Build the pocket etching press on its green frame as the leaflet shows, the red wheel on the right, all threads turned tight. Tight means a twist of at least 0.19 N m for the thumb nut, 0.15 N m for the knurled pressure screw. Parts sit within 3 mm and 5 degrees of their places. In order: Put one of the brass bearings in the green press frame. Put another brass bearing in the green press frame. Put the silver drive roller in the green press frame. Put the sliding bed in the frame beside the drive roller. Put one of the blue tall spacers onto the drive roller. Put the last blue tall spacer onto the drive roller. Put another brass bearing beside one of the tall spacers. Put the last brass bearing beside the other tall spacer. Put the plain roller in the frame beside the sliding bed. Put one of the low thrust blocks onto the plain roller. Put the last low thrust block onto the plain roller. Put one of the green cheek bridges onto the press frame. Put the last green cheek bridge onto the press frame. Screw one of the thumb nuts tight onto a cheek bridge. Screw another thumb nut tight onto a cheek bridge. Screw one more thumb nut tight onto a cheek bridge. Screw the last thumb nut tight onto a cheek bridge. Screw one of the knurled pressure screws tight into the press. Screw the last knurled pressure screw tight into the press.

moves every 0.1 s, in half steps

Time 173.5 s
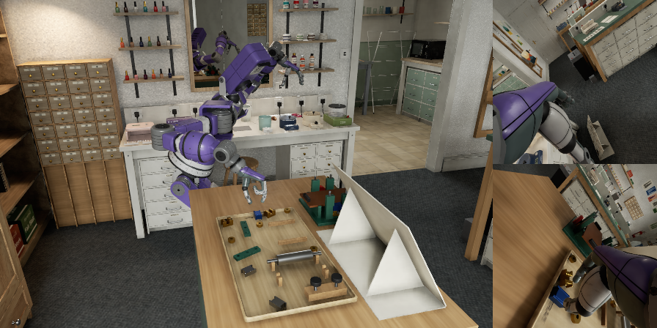C522 R506665558506595470598500521019t516523624i515570625m507544574r490541566e415613598 L565596789500600500403500476096t515512623i521394624m504394625r487393622e506601823

R500518498500502500500
R500534498
R500538498
R498538498
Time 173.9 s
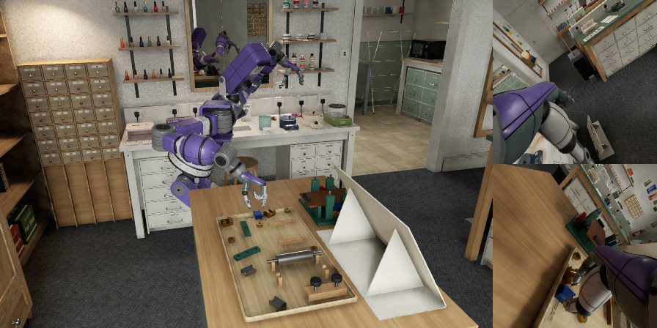C522 R506670557506595470598500520019t516523624i515570625m507544574r490541566e416614598 L565596789500600500403500476096t515512623i521394624m504394625r487393622e506601823

R498534500
R500528500
R500516500
hold
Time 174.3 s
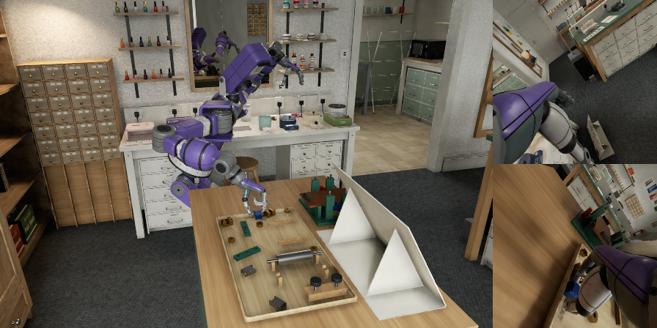C522 R506676558506595470598500520019t516523624i515570625m507544574r490541566e416615597 L565596789500600500403500476096t515512623i521394624m504394625r487393622e506601823

R500500500
hold
Rt499501500i500498500
Rt499503500i500496500
Ri500496500
Rt500503501i500496500
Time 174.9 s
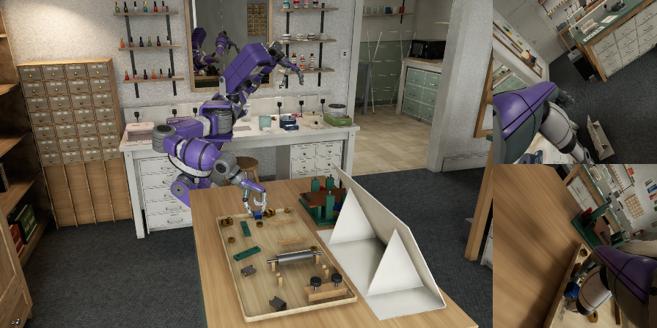C522 R506676558506595470598500520015t515526624i515567625m507544574r490541566e416615597 L565596789500600500403500476096t515512623i521394624m504394625r487393622e506601823

Rt500503501i500496500
Rt500503500i500496500
Ri499500500
Rt501516495i502485495m500500499r500500499
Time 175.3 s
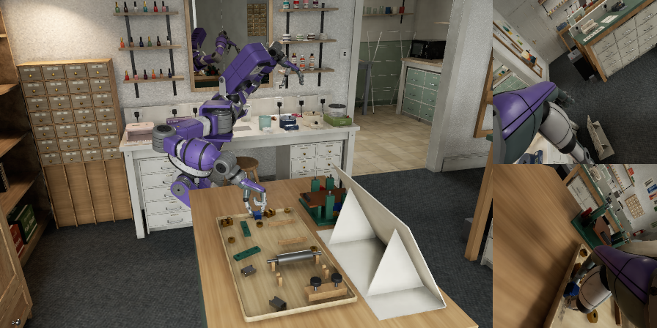C522 R506676558506595470598500520012t515528624i515565626m507544574r490541566e416615597 L565596789500600500403500476096t515512623i521394624m504394625r487393622e506601823

Rt504531488i506470487m500500497r500500497
Rt505541479i508460477
Rt505540480m500500497r500500497
Rt505540480i508460478m500500497r500500497
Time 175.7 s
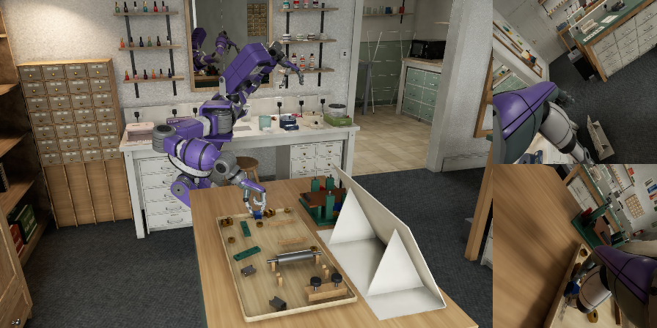C522 R506676557506595470598500520008t515531624i516564625m507544570r490541562e416615597 L565596789500600500403500476096t515512623i521394624m504394625r487393622e506601823

Rm500500497
Rm500500497r500500497
hold
R500498498i508460477m500500497r500501497
R497492495500494500500
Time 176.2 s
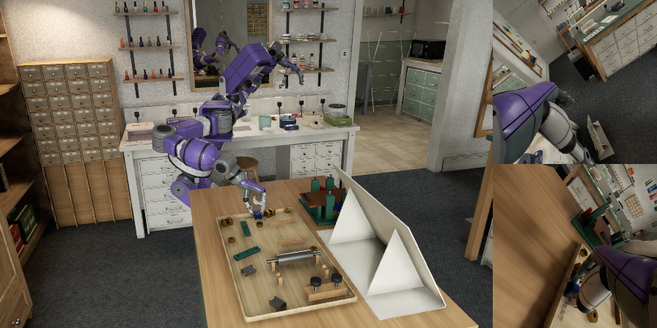C522 R506676557506595470598500520008t515531624i516564625m507544567r490541558e416615597 L565596789500600500403500476096t515512623i521394624m504394625r487393622e506601823

R492488491500484500500m500500497r500501498
R487490486500472500500
R482496481500462500500
R484500481500460500500m500501499r500501499
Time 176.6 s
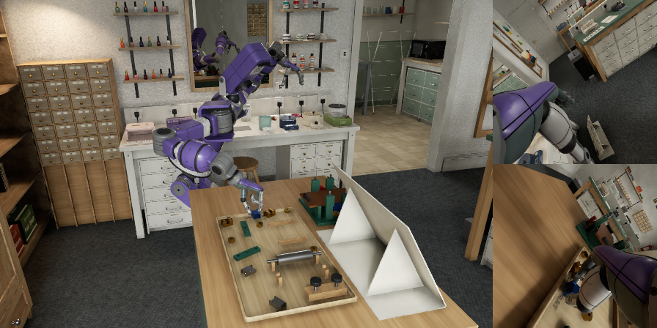C522 R504674555512595472592500539008t515531624i515564625m507544564r490542556e417618597 L565596789500600500403500476096t515512623i521394624m504394625r487393622e506601823

R487504484500468500500
R492508489500478500500
R495510495500488500500
R498508498
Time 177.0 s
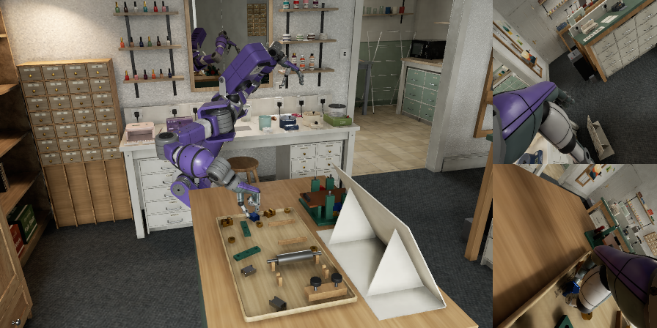C522 R502676552517595474584500555009t515531624i515564625m507545563r490543556e419622595 L565596789500600500403500476096t515512623i521394624m504394625r487393622e506601823

hold
hold
hold
Rt503521493i504478492
R500498500t499500500i500499500
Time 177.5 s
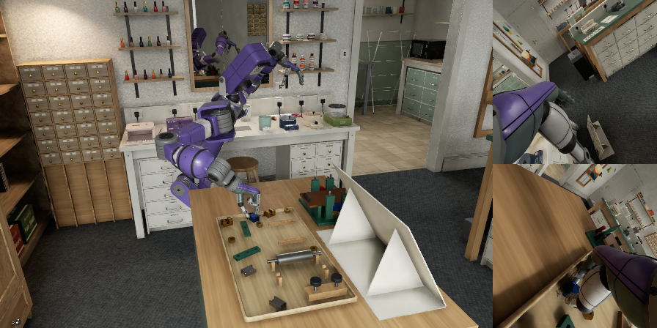C522 R502676552517595474584500555010t515530624i516564625m507545563r490543556e419622595 L565596789500600500403500476096t515512623i521394624m504394625r487393622e506601823

R500496500t500499500i500501500
Rt500499500i500502500
Rt500499500i500502500
Rt500498500i500502500
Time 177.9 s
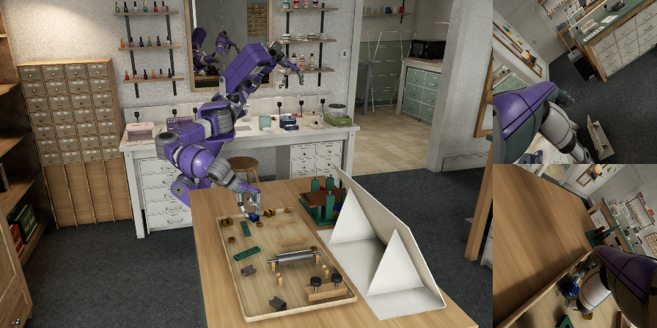C522 R502676552517595474584500555014t515528624i515567625m507545563r490543556e419621595 L565596789500600500403500476096t515512623i521394624m504394625r487393622e506601823

Rt500495500i499504500m500499504r500499504
Ri500503500m500500506r500498506
R500496498i500501500m500500506r500497507
R500482500m499500506r500499505
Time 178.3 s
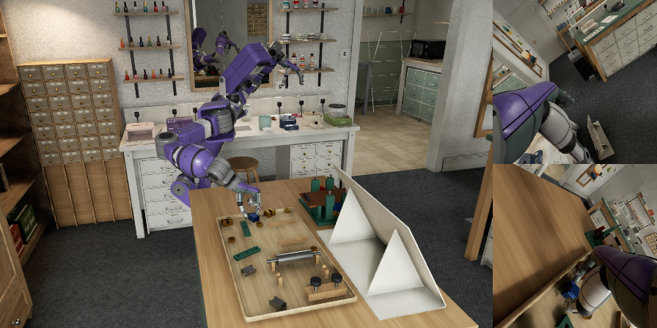C522 R502675552517595474584500555019t514523624i515570625m507544569r490540563e419621595 L565596789500600500403500476096t515512623i521394624m504394625r487393622e506601823

R500468500m499500502r500500504
R505456493495500497500m500500502e500500498
R509454486491500494500m500500502
R513468481490500492500m500499503r500500501
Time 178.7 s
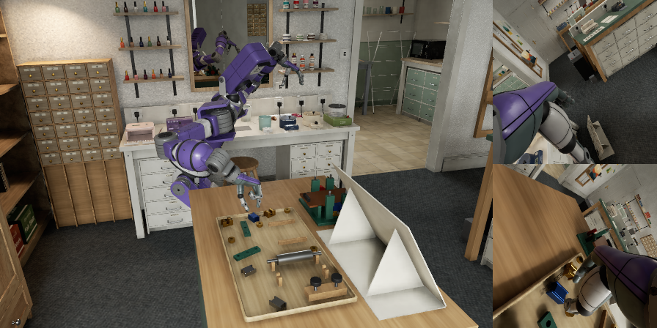C522 R503666550520593470584500555019t514523624i515570625m506544573r490540565e419621595 L565596789500600500403500476096t515512623i521394624m504394625r487393622e506600823

R513488481491500494500m500500502
R510496488493500495500m500500501
hold
hold
hold
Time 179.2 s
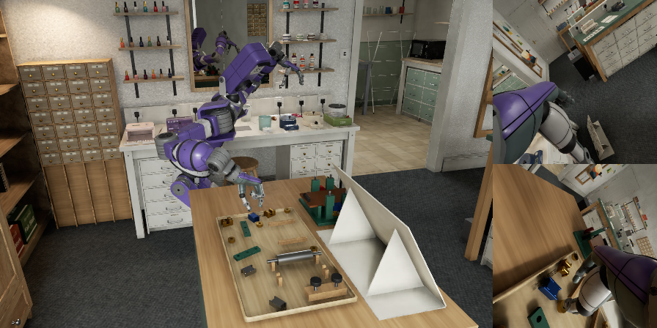C522 R505665548522591466584500555019t514523624i515570625m506544574r490540566e420621595 L565596789500600500403500476096t515512623i521394624m504394625r487393622e506601823

R498516500
R498532500498498500500
R500538500
R500538500
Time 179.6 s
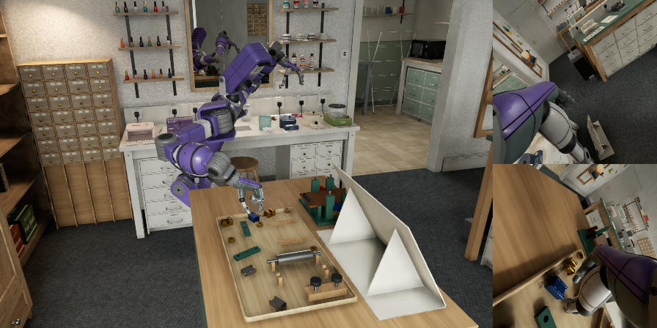C522 R504670548523591466583500556019t514523624i515570625m506544574r490540566e420623595 L565596789500600500403500476096t515512623i521394624m504394625r487393622e506601823

R500534502
R500526500
R500516500
hold
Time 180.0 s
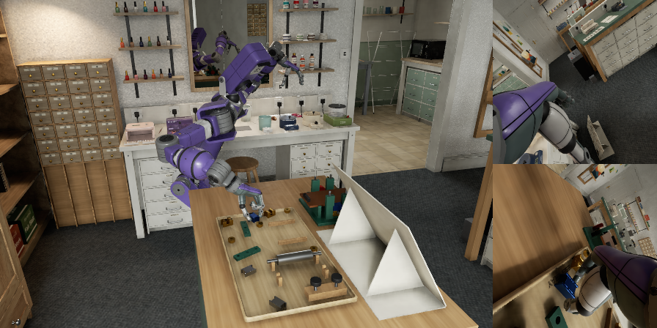C522 R504676548523591466583500555019t514523624i515570625m506544574r490540566e420624595 L565596789500600500403500476096t515512623i521394624m504394625r487393622e506601823

hold
hold
Rt501505500i500495500
hold
Ri500495500
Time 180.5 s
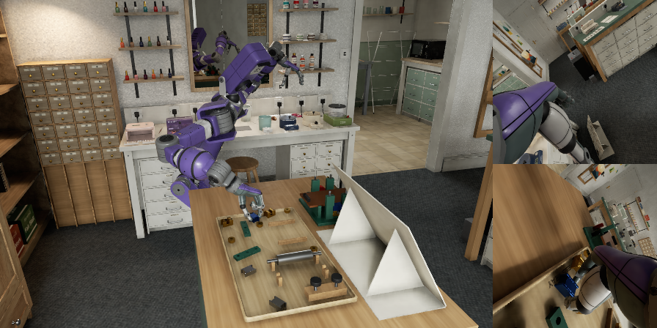C522 R505676548523591466583500556013t515527624i515566626m506544574r490540566e420624595 L565596789500600500403500476096t515512623i521394624m504394625r487393622e506601823

Rt500504500i500495500
Ri500499500
Rt501514496i502485495m500500499r500500499
Rt503529488i505470486m500500497r500500497
Rt505541479i508459477
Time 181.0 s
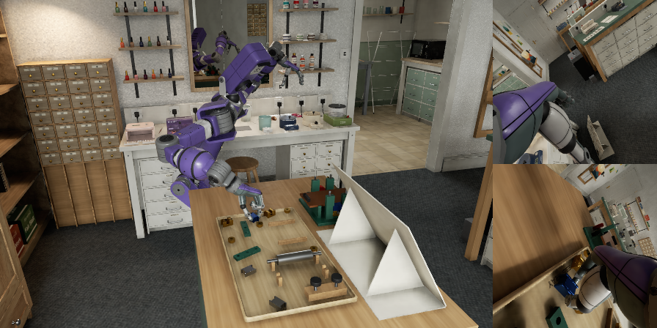C522 R505676548523591466583500556009t515530624i517563625m506544572r490540564e420624595 L565596789500600500403500476096t515512623i521394624m504394625r487393622e506601823

Rt505540480i507461478m500500497r500500497
Ri506460477m500500497r500500497
Rm500500497
Rt506539480m500500497r500500497
hold
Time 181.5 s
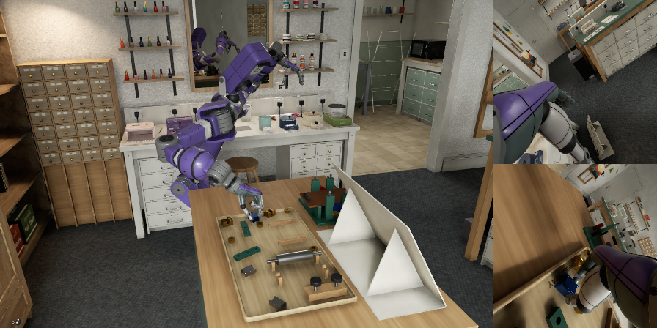C522 R505676548523591466583500556008t515531624i516564625m506544568r490540560e420624595 L565596789500600500403500476096t515512623i521394624m504394625r487393622e506601823

R500488500m500500497r500501497
R500466500
R514446507500494500500m500500497r500501498
R537438519500482500500
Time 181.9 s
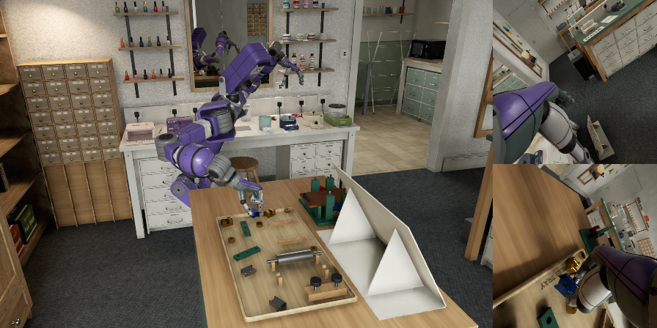C522 R506669548523591466582500557008t515531624i516564625m507544565r490542557e420622595 L565596789500600500403500476096t515512623i521394624m504394625r487393622e506601823

R561440530500470502500
R579450537502462502500t507539480m500501499r500501499
R586456542502458500500
R586460542500458500500
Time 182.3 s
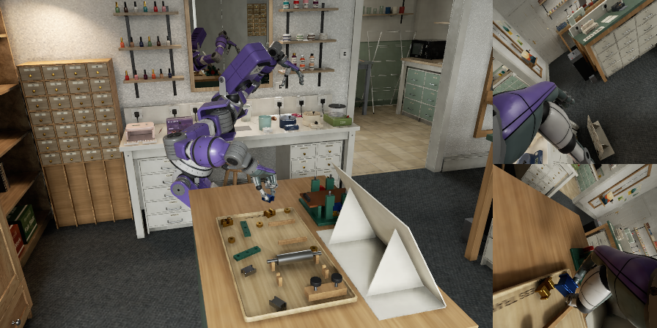C522 R521658556531592474565500576009t515531624i516564625m507545563r490543556e432619586 L565596789500600500403500476096t515512623i521394624m504394625r487393622e506601823

R588458543500456500500
R588460543500456500500
R588460543500458500500
R588460543500458500500
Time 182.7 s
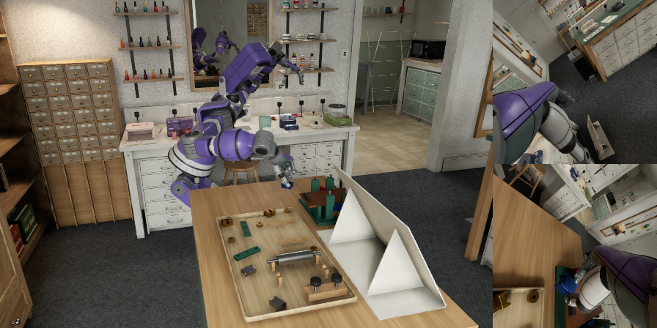C522 R538651565537592484540500592009t516531624i516564625m507545563r490543556e452615579 L565596789500600500403500476096t515512623i521394624m504394625r487393622e506601823

R588464543500456502500
R588468543500456502500
R593472545500456500500
R595480546500454500500e632472518 Le500502500
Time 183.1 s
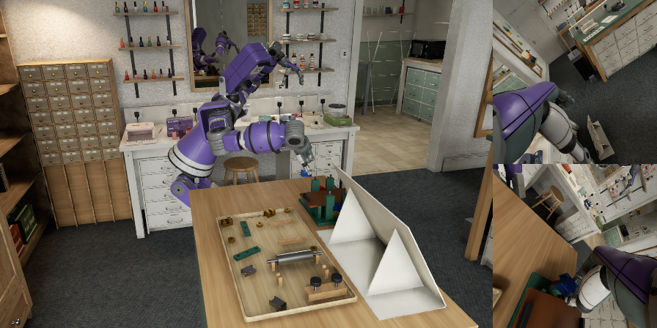C522 R560642576539592499504500600009t516531624i516564625m507545563r490543556e478611577 L565596789500600500403500476096t515512623i521394624m504394625r487393622e506601823

R584498540500460500500
R565520530498470500500
R540540518498480500500
R518542509
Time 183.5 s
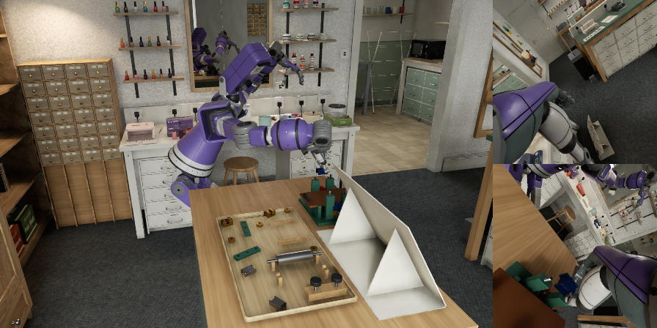C522 R574644583538592508481500598009t516531624i516564625m507545563r490543556e499609583 L565596789500600500403500476096t515512623i521394624m504394625r487393622e506601823

R502532502
hold
hold
R500500500
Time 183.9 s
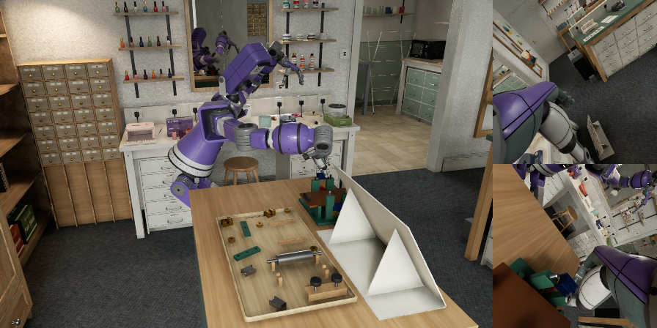C522 R575650583538592508479500598009t516531624i516564625m507545563r490543556e499610583 L565596789500600500403500476096t515512623i521394624m504394625r487393622e506601823

hold
R502500500
R504500499502500500500
R504504499
R502508500
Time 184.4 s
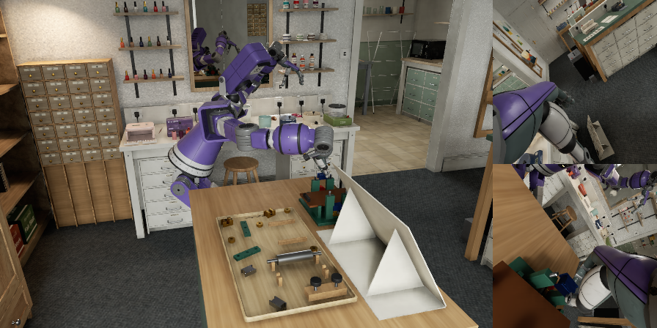C522 R575650583538592509479500598009t516531624i516564625m507545563r490543556e500610583 L565596789500600500403500476096t515512623i521394624m504394625r487393622e506601823

R502510500
R500510500
R500510500
R500510500
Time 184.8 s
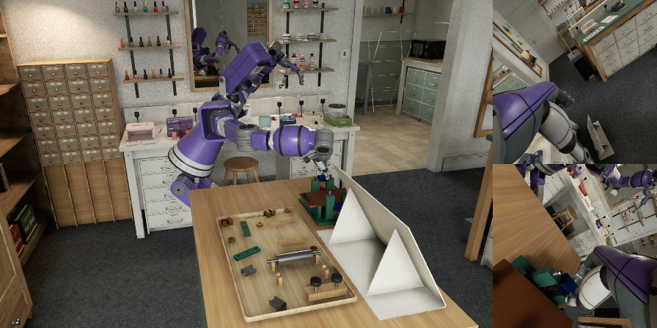C522 R576652583538592509479500598009t516531624i516564625m507545563r490543556e500611583 L565596789500600500403500476096t515512623i521394624m504394625r487393622e506601823

R500512500
R500512500
R500510500
R500510500
